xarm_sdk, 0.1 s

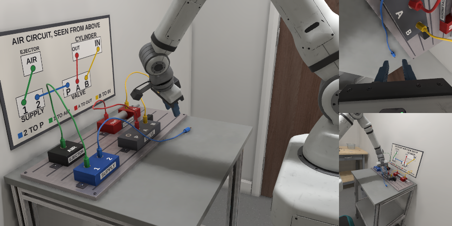R 534 -115 111, 2 -54 -84, 86 -42 29, 32. Base. Camera 110 782 495, 41 -84 -37, -90 -43 -1
arm.set_servo_cartesian([534.4, -114.9, 111.4, 160.8, 27.3, 54.7])
arm.set_gripper_position(248)
base.move(0.0, 0.0, 0.0)

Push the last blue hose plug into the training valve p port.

arm.set_servo_cartesian([527.6, -144.4, 108.2, 164.3, 33.8, 62.5])
base.move(0.2, 0.0, 0.0)
